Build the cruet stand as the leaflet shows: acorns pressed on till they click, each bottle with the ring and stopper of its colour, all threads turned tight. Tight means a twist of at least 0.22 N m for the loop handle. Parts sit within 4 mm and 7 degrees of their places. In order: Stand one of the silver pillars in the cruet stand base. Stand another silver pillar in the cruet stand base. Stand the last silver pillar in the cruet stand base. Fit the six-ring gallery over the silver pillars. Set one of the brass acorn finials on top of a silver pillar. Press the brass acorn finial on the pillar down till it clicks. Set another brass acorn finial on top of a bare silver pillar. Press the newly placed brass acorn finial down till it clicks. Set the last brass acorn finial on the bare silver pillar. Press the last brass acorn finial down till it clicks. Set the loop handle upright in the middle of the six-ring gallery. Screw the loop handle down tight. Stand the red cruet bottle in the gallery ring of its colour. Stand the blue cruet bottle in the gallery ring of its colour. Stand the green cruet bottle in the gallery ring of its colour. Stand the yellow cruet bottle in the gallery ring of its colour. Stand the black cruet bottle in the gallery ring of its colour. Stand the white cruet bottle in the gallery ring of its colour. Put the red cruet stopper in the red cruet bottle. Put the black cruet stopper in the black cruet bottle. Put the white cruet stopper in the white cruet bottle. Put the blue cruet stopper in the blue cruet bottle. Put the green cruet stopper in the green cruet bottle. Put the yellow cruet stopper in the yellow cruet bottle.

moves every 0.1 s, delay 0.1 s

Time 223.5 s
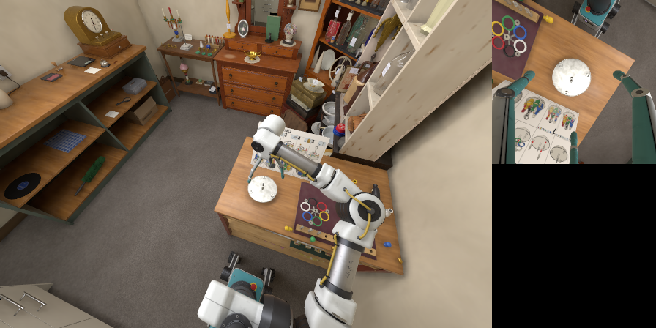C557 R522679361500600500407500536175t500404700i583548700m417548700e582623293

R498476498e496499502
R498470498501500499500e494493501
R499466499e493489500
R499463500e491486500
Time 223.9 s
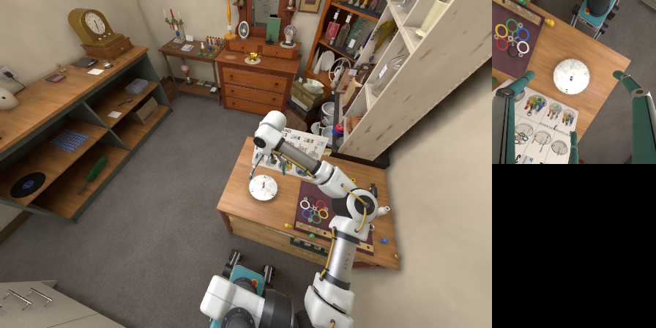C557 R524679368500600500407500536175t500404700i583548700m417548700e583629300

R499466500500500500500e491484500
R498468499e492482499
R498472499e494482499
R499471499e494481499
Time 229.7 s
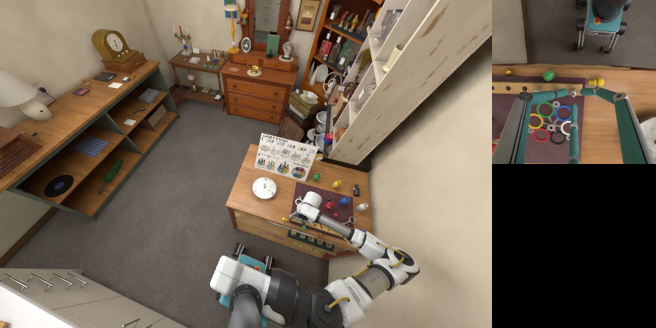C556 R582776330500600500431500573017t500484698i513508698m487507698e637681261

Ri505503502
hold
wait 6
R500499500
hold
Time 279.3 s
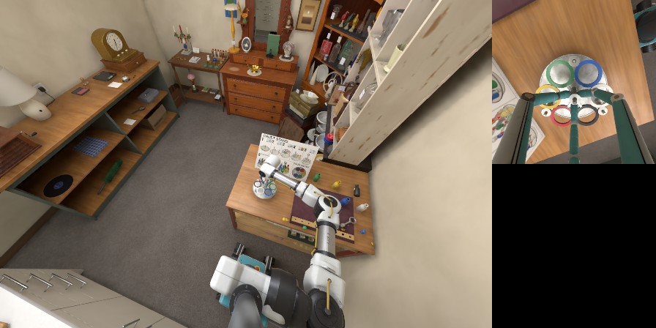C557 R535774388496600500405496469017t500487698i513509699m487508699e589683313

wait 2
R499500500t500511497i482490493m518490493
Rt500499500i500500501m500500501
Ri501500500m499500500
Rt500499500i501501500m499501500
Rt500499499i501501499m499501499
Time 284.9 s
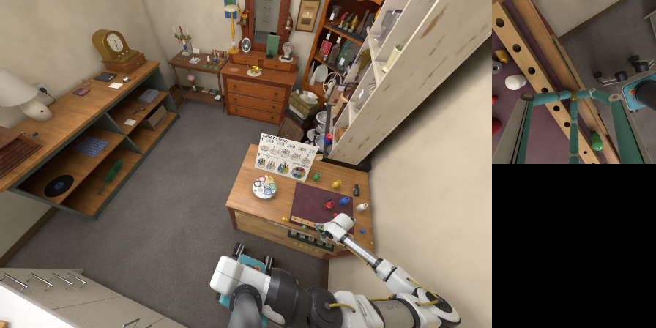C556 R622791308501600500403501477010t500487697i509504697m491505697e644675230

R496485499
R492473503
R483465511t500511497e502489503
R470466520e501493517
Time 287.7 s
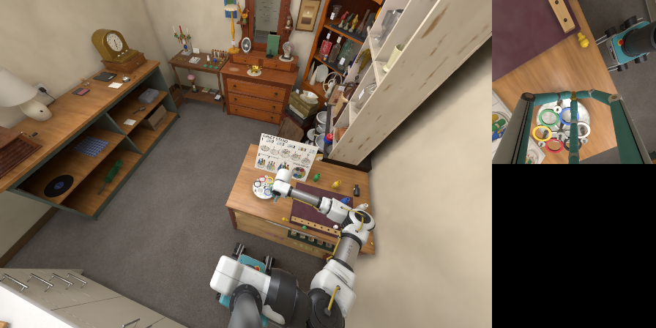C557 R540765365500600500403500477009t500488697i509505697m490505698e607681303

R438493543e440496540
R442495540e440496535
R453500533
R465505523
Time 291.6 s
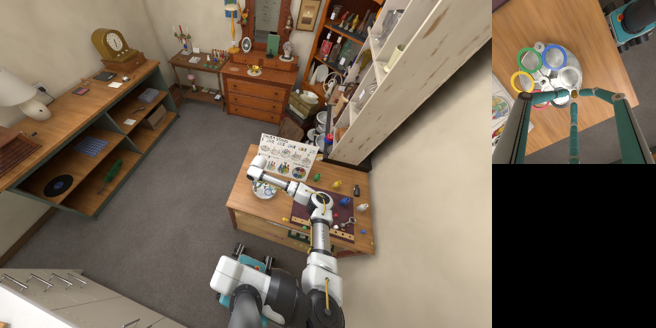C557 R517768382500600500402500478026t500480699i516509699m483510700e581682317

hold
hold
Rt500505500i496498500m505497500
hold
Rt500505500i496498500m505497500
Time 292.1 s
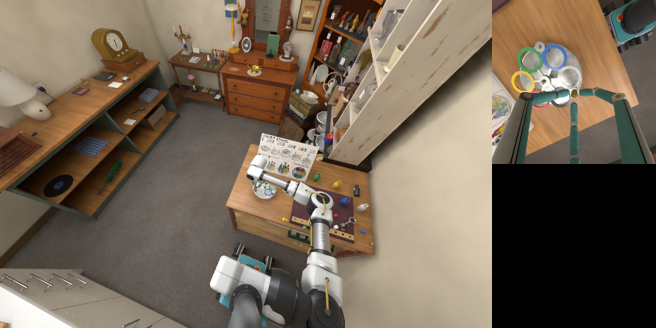C557 R517768382500600500402500478019t500484699i514509699m487508700e581682317

Rt500505500i496497500m505497500
Rt500505500i496497500m505497500
Rt500505500i496498500m505497500
Rt500505500i496498500m505497500
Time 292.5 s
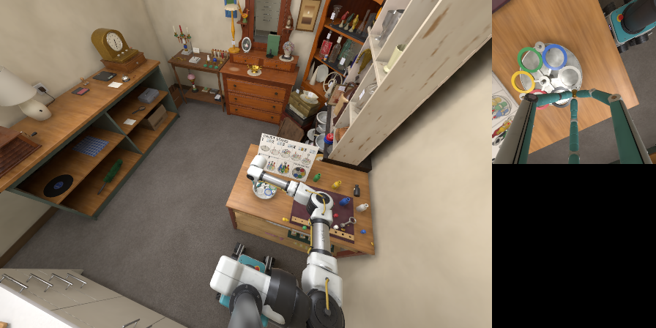C557 R517768382500600500402500478005t500491699i509505699m493504700e581682317

Rt500505500i496498500m505497500
Rt500505500i496498500
Rt500504500i496498500
R498502499i495497500
R499507499t500506498i494496498m508495497
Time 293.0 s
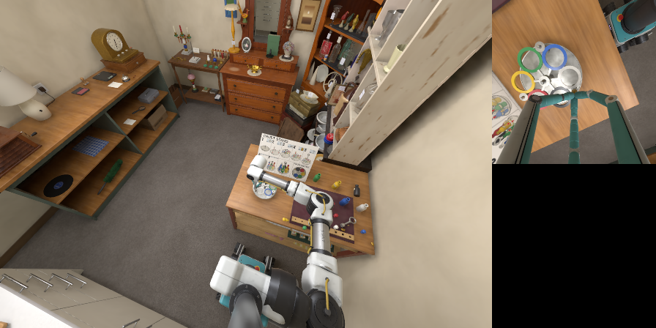C557 R517768382500600500402500478000t500495700i506504700m495503701e581682317

R499511499t500507497i494496497
R499514500t500508497i491495496m512493495
R500517499
R500519499
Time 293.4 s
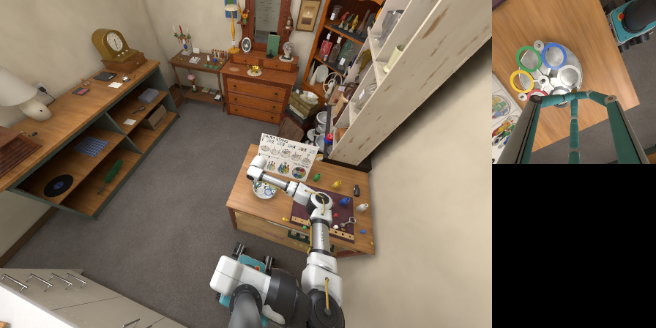C556 R517769383500600501403500478000t500497699i506503699m496503700e581683318

R500520499
hold
hold
hold
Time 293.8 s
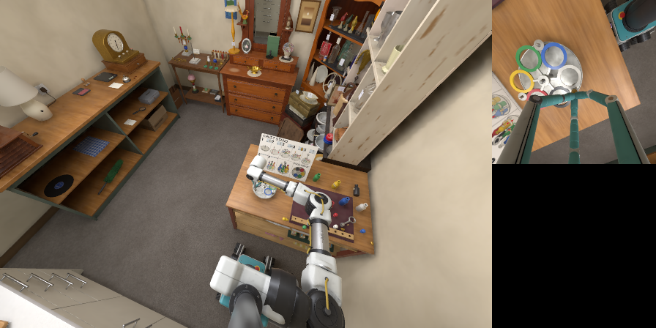C556 R517769385500600501402500478000t500497699i506503699m496503700e580683320

R500512498t500505498i492495497m509494496
R500505498t500496500i500500499m500499499
R500499498t500486501i510506501m489506500
R501493498t500483501i513508501m485508501
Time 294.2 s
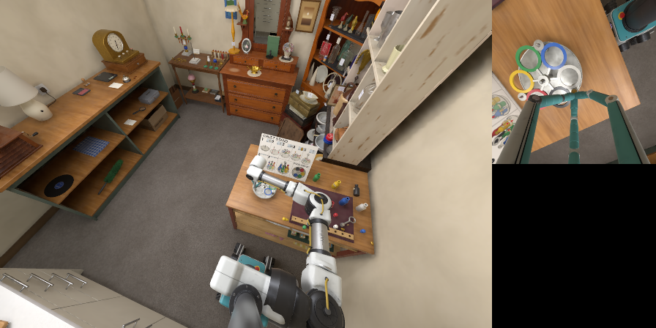C556 R517769384500600501402500478000t500494699i506503698m496502698e580683319

R505485496t500486500i512507501m486508501
R512479492500500500500t500494500i505503500m494503500e517488497
R531483484499500500500t500499500e534488489
R550489476498501500500e549492479
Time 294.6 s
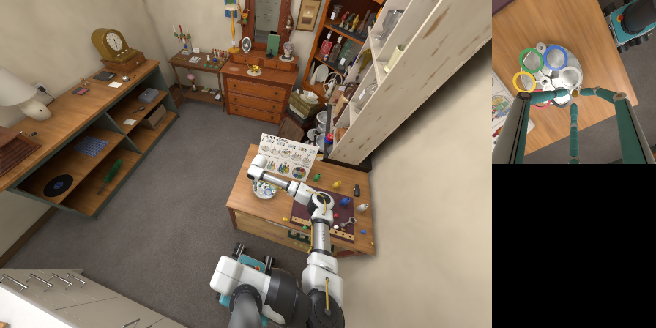C557 R520765381500600500402500478031t500478699i519511699m481511700e586680316

R566496469498502500500e561496469
R572501465498502501500e563498463
R573504464498502501500
R573504464497503501500
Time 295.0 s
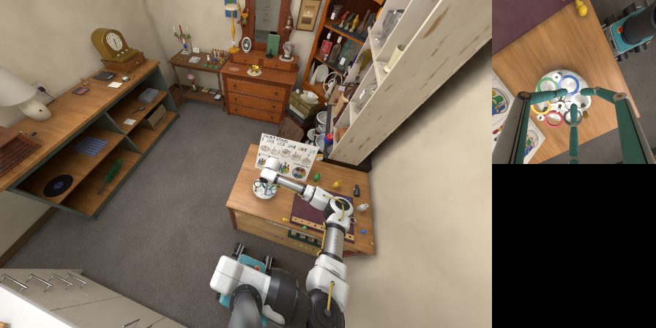C557 R541764371500600499402499480031t500478699i519511699m481511699e606679304

R573504465
R573504465497503500500
R573504465497503500500e543493452
R573504465497503500500
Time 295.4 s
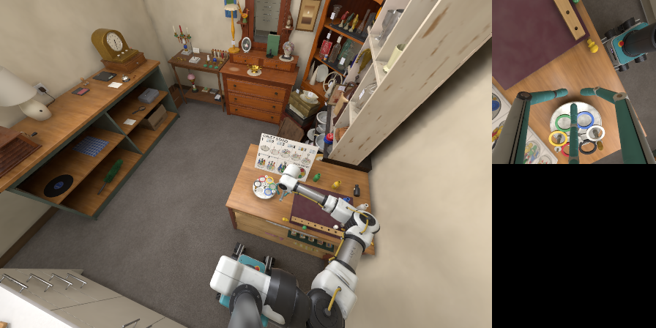C557 R565765360498600496402498483031t500478699i519511699m481511699e623678288

R573504466497503501500
R573504466497503501500
R573504465497503501500
R573505465497503500500e524492452
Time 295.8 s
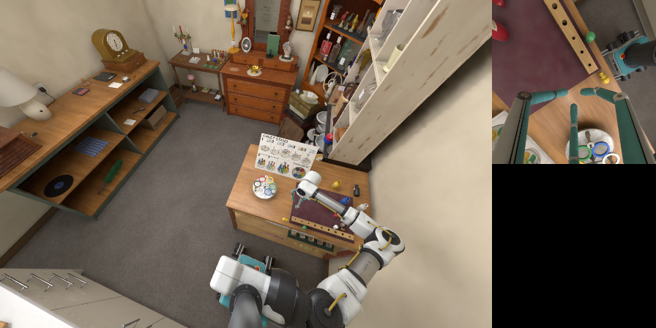C557 R589767349497600493401496486031t500478699i519511699m481511699e634676272

R573505465497502500500e521491453
R573506465497503500500e517491457
R573506466497503500500
R573507466497503500500
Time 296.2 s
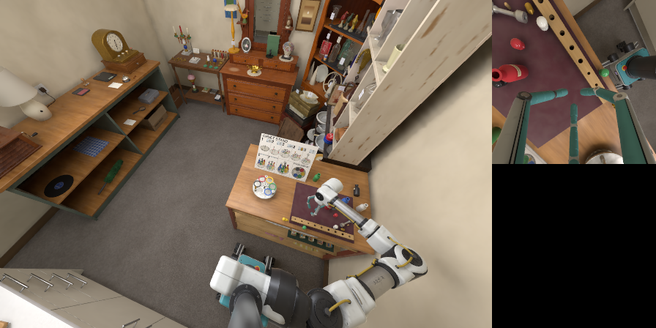C557 R617770336496599490401495490031t500478699i519511699m481511699e640673257

R573508465
R573509465498502500500
R572511465498502500500
R569514467498502500500e503500482
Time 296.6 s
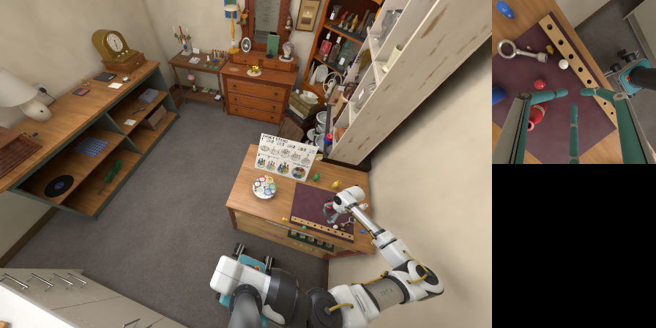C556 R642773325495599487400494493031t500478699i519511699m481511699e642673246

R558518472498502499500e501502490
R544521479e500504498
R526520487499501499500
R512517493
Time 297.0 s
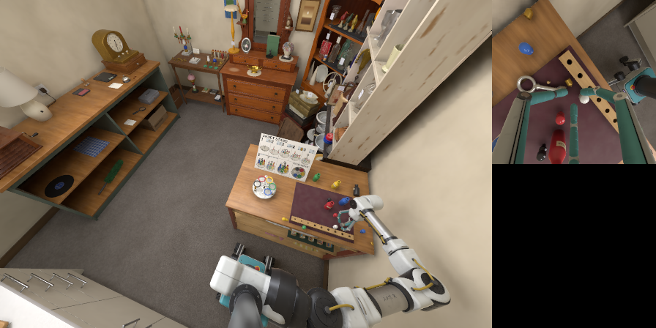C556 R657779317494599485400493495031t500478699i519511699m481511699e642674244

R502510498
R499505499
hold
hold
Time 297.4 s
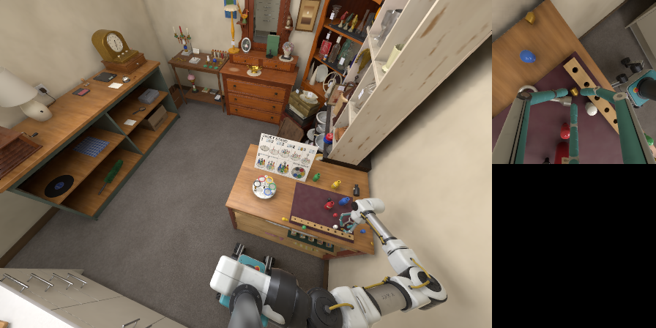C556 R659783316494599485400494495031t500478699i519511699m481511699e642675245

hold
R497490497504500499500t500497500i503502500m497502500
R495481494507500497500t500496500i504502500
R494474490510499496500m497502500
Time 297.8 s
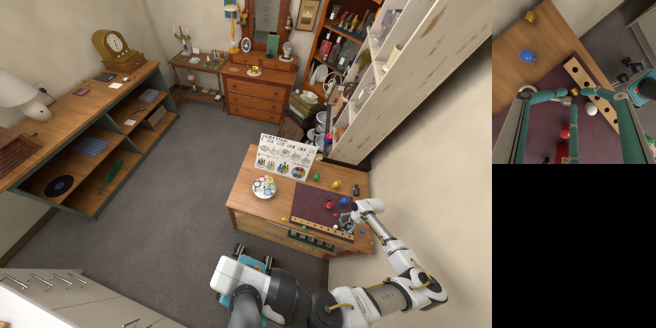C557 R659781316496599488400495495036t500476699i521512699m479512699e643673240

R492474487511499496500
R492478488509499497500
R493483491507500498500
R495490494
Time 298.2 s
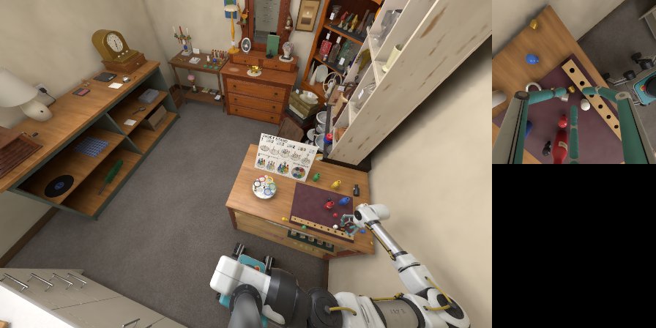C556 R657773313500600500400500494039t500474699i523513699m477513700e644669228

hold
R498498499
hold
hold
Ri492496498
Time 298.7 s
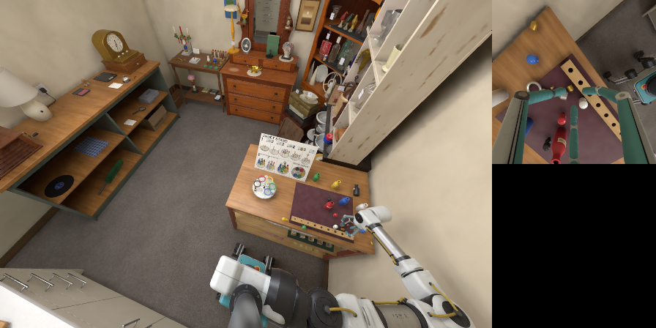C556 R657773313500600500400500494039t500474699i522513699m477513700e644669227

Ri491495498
Ri491495497
Ri492495497
Ri492495497
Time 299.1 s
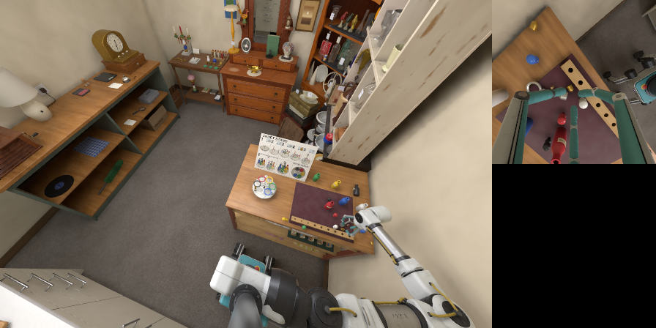C556 R657773313500600500400500494031t500474699i512507696m477513700e644669227

Ri492495497
Ri492495496
Ri492495496
Ri492496496
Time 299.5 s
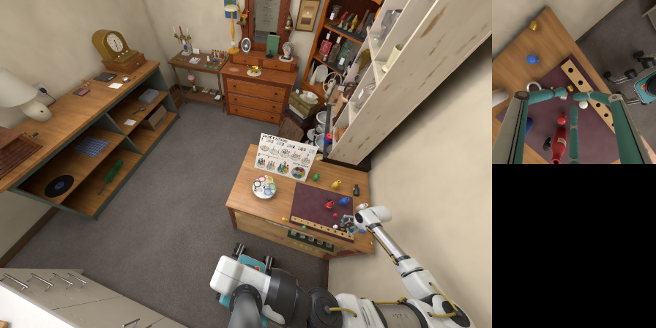C556 R657773313500600500400500494022t500474699i501500691m477513700e644669227

Ri492496496
Ri492496496
Ri493496495
Ri493496495
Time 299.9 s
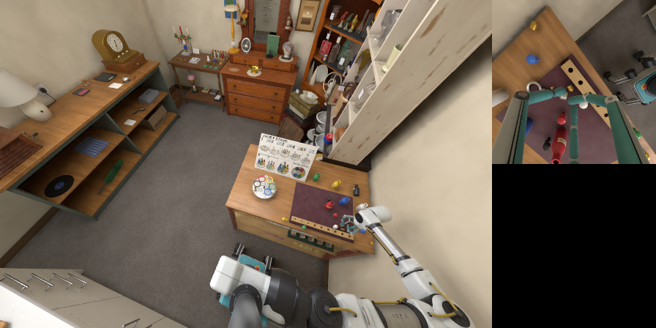C556 R657773313500600500400500494029t500474699i490495685m477513700e644669227

Ri493496495
R499503499i493496495
R499511499i493496495
R499519499i493496495
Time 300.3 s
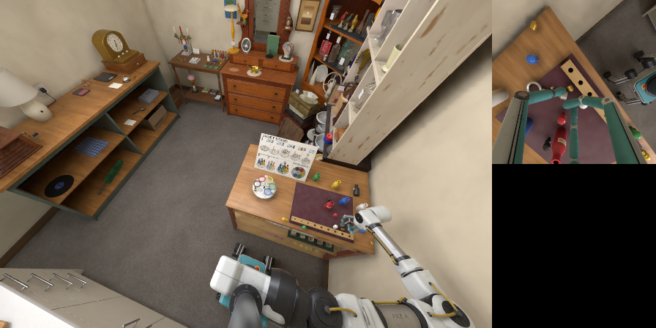C556 R657775313500600500400500494036t500474699i481489679m477513700e644669227

R499523499i493496494
R499523500500499500500i494496494
R498522500i494496494
R499520500i494496494
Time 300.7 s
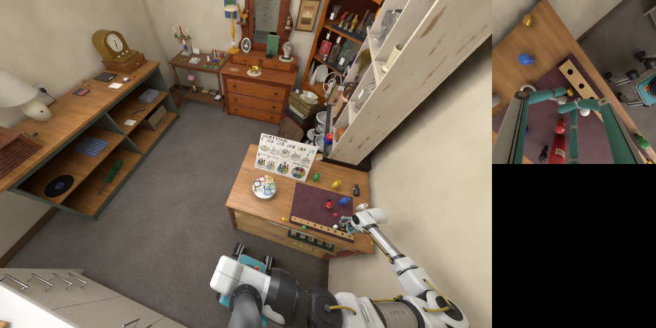C556 R657782313500600500400500493041t500474699i474485672m477513700e644672229

R499519499500500499500i494497494
R499517499i494497494
R498514500i495497494
R499510499i496498495
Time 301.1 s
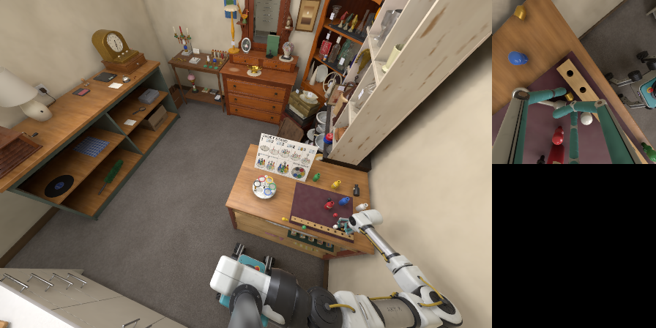C556 R657789313500600500400500493047t500474699i467481664m477513700e643674231

R498505499i498499496
Ri498499496
Ri499499496
Ri499499496
Ri499499496
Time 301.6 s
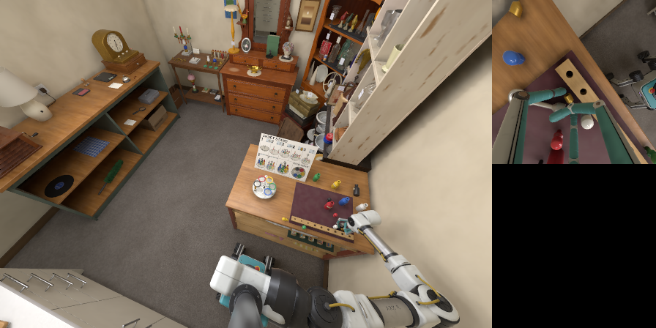C556 R657790313500600500400500493049t500474699i463479656m478512699e643675232

Rt500504501i499500496
Rm504498501
Rt500503501i499500496
Rt500504501i499499497
Ri499499497
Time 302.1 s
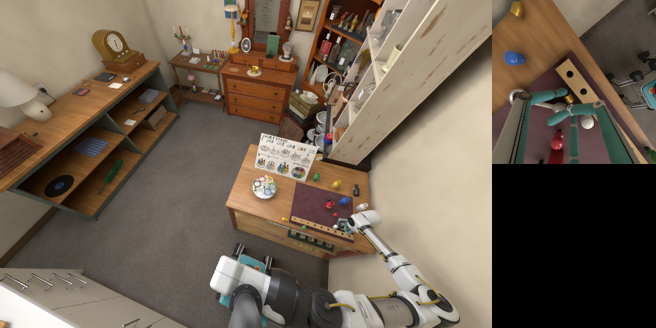C556 R658790313501600500400501493045t500478701i462478651m481511700e643675232

Rt500505501i500499497m501500501
R498501499t500507499i500500497
Rt500510497i500500497
Rt500510497i500500497
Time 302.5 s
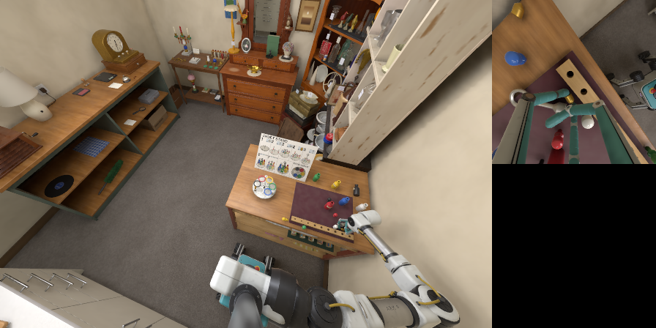C556 R658790313501600500400501493041t500484700i462478648m482510701e643675232

Rt500510497i500500497
Ri500500496
hold
Rt500504498i499500496
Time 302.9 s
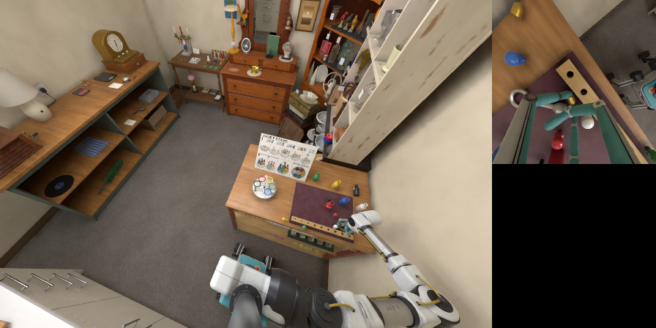C556 R658790313500600500400500493039t500489699i462478643m481512701e643675232

Rt500502499i499500496
Rt500499500
R498496499t500497501i500500497
R498488499t500496502i500500497
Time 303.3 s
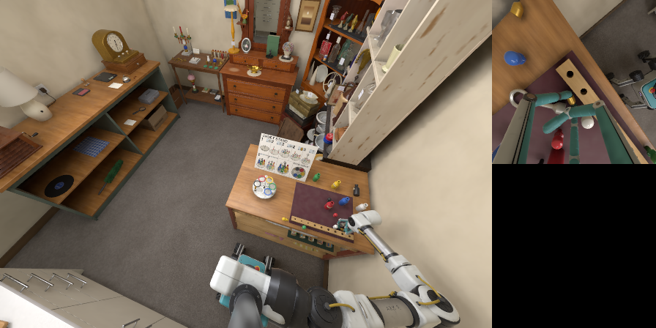C556 R657790313500600500400500493042t500486699i461478638m481512701e643675231

R498480499t500497502i500500497
R499473500t500499501i500500497m502499500
R497469501t500502500i500500497e502488495
R494465504t500502499i500500497
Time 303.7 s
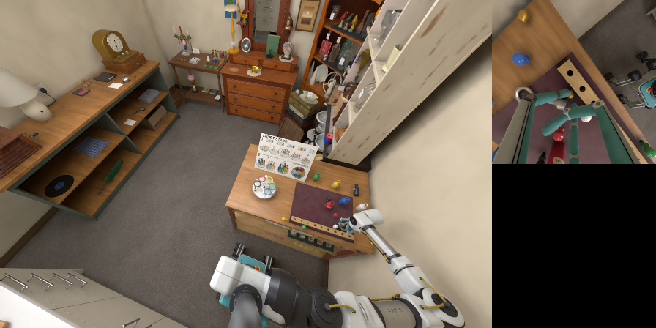C556 R657783313500600500400501493041t500485701i461478635m483511701e643672229

R483467511t500502499i500500497
R469475520t500501499i500500497
R452485532i500500497
R440493541i500500497
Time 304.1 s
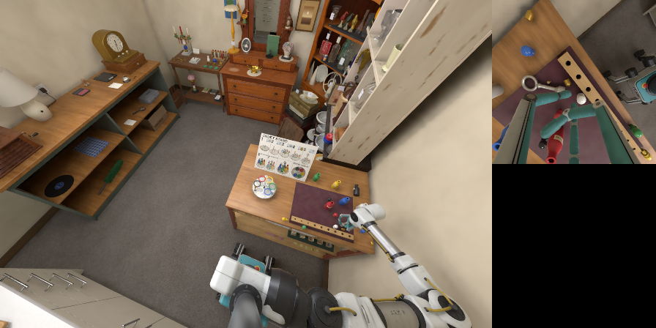C556 R647774321501600500400501493039t500487700i461478630m483511701e644670232

R433498547i500500497e495511546
R432503547i501500497e493511549
R437510543i501500497
R446518536i501500497
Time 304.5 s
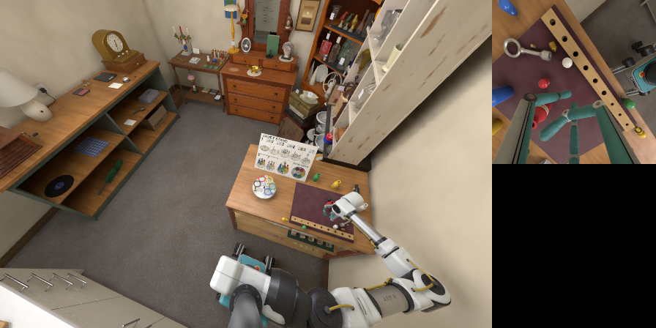C556 R628775334501600500400501493039t500487700i462478627m483511701e642674247

R459526527i500500497
R473533517i500500497
R484534509
R492529504
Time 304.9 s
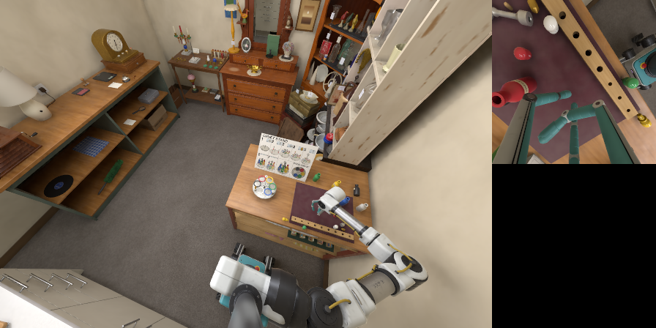C557 R617786341500600499400500493039t500487700i462478623m483511701e638680257

R497519501
R498509500
hold
hold
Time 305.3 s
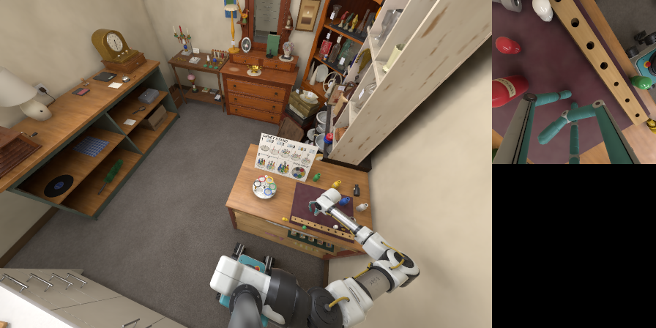C556 R617790342500600500400500493038t500487700i462478623m484510701e637683259

hold
Rt500493500i532519563m499500499
Rt500487500i547528572m493503499
Rt500487500i556533557m490504498
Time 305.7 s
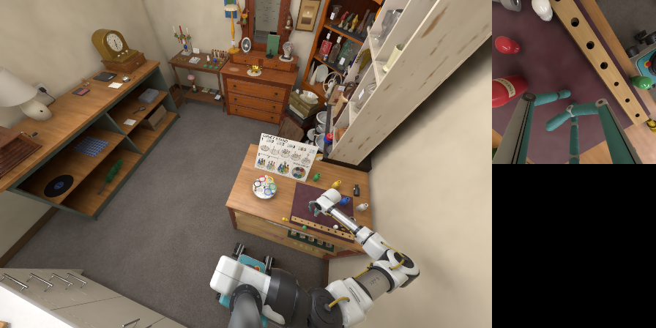C556 R616790342500600500400500493019t500477699i498499689m481511699e637683259

Ri537521519m490505499
Rt500496500i518510506
Rt500497500m500500501
Rm502499501
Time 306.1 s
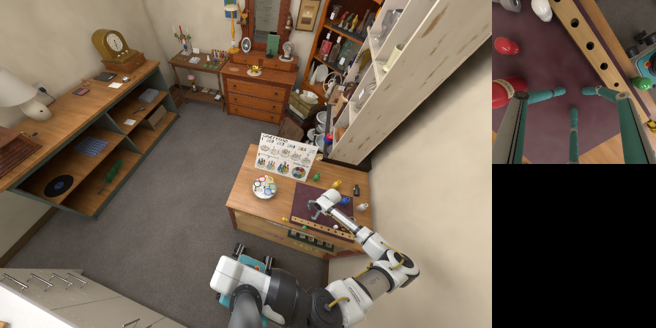C556 R617790342500600500400500493044t500471699i522513699m474515699e637683259

Rt500501500i499500500m501500500
Rt500508498i493496498m507497498
Rt500513497i486492496m513493496
Rt500498501i503502501m500500501
Rt500493502
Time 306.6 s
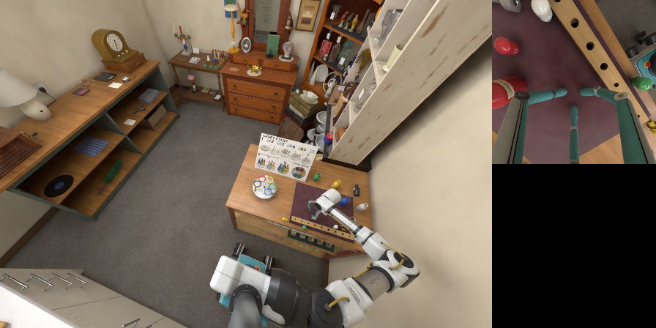C557 R616790341500600500400500493023t500481697i513508697m483510697e637683259

hold
R499497499500502500500t500503501i498499501m502499501
R499490499500509500500t500505500m504498500
R499483500500519500500t500505500m504497500
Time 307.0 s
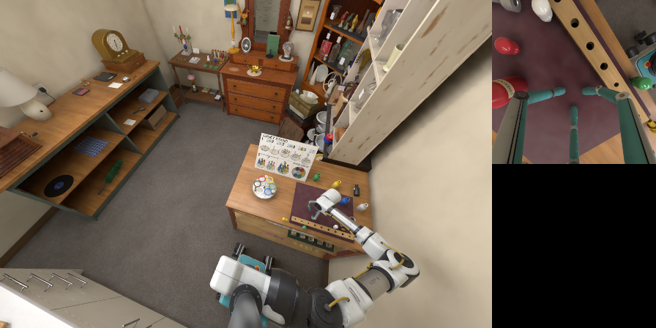C557 R617789341500600500400500496034t500476700i520512700m479512700e637683258

R499479501500535500500t500506498i493496498m507496498e502495496
R499481501500549500500t500501500i500499500m501499500e502495497
R499484501500558500500
R500486502500562500500i503502501
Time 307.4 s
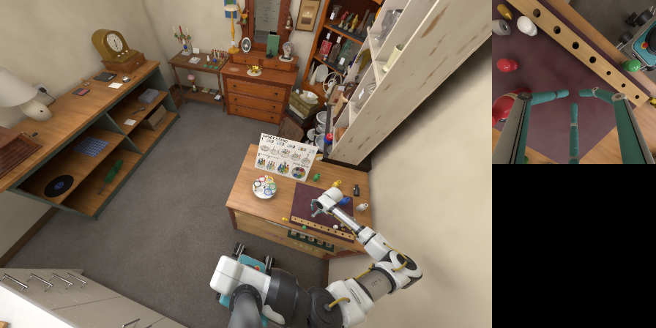C556 R617784342500600500406500534026t500480699i517509699m483510699e638681257

R501486503500563500500i501501500
R501487503500563500500
R501491504500562500500e499502501
R501497504500556500500e498503503
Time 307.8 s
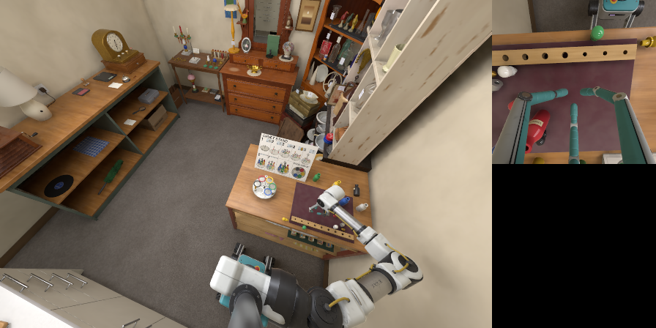C556 R617780343500600500452500588029t500479700i518511700m482510699e638682257

R500505503500539500500
R499510501
R498509500500507500500
hold
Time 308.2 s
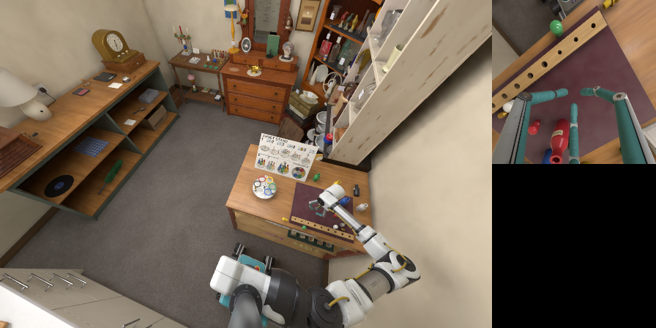C557 R618782344500600500492500600029t500479700i518511700m482510699e637684258

hold
hold
R505489495500502500500t500504500i497498500m503499500
R513480489500505500500t500505500i496497500m504498500
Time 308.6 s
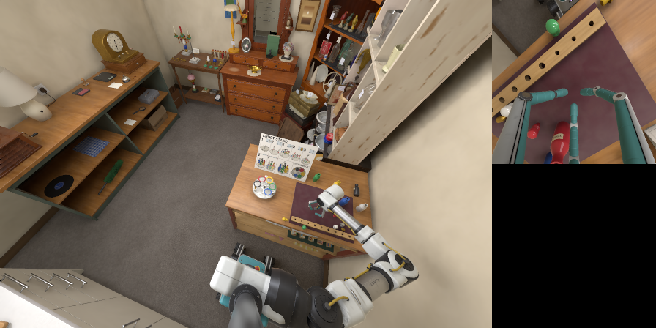C557 R618782343500600500494500600026t500481700i517510700m483510699e637684257

R529475478500511499500t500505500i496497500m504498500
R543478468500515500500t500505500i495498500m504497500
R557485459500519500500t500505500i495498500m504498500
R565491453500522500500t500505500i495498500m504498500
